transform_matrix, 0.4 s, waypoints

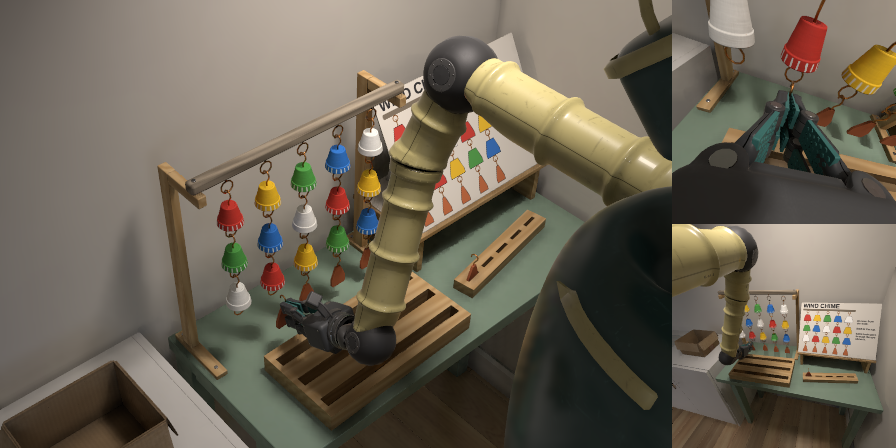R 748 70 113, 89 14 -43, 15 -99 0, 2. Camera -308 685 1403, 63 -42 -66, -55 -83 1
matrix: 0.421 0.153 0.894 0.748 0.068 -0.988 0.137 0.070 0.905 0.003 -0.426 0.113; gripper: 0.002

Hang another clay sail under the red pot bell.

matrix: 0.424 0.142 0.895 0.774 0.053 -0.990 0.133 0.073 0.904 -0.009 -0.427 0.113; gripper: 0.000
